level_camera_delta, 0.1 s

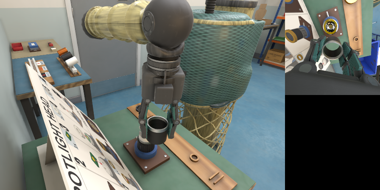R 44 272 320, 0 100 0, 100 0 1, 49. Camera 420, 2 51 86, 100 -3 0

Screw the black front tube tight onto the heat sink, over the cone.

R494500495499495501490
